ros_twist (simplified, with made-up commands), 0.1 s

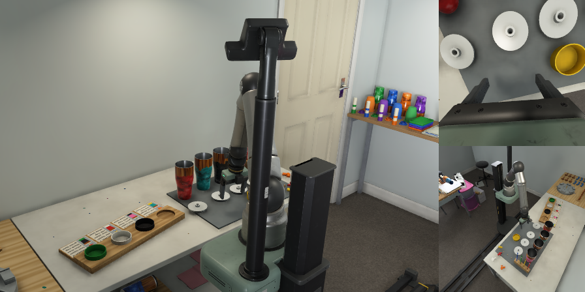R 448 -238 85, 14 -3 -99, -18 -98 0, 96. Base. Camera -765 910 986, 70 -61 -38, -65 -76 2

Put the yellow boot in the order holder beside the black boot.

twist: {linear: {x: 0.000, y: 0.000, z: 0.000}, angular: {x: 0.00, y: 0.00, z: 0.00}}
gripper: {position: 0.096}
cmd_vel: {linear: {x: 0.000, y: -0.278}, angular: {z: 0.00}}
